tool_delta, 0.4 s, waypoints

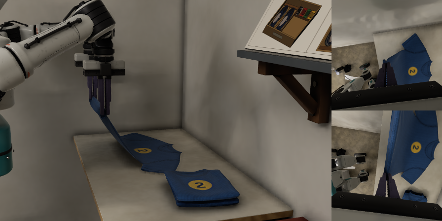R -196 289 1312, 0 100 0, 95 0 30, 6. L -283 291 1588, 0 100 -1, 95 0 30, 4. Base. Camera 489, 0 21 98, 100 -2 0

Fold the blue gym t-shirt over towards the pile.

R499502457500500501501 L499503457500501499497 B500500500
